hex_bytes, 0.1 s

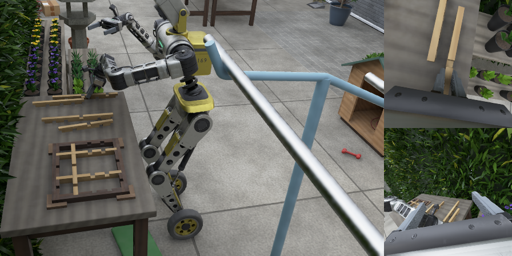R -426 746 2037, -60 7 -80, -79 6 60, 110. L -453 1025 1852, -47 88 -12, -26 0 97, 15. Base. Camera 1047, 4 54 84, 100 -8 0

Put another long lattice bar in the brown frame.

8008008008008008000008148017DC800800800FFF800800800
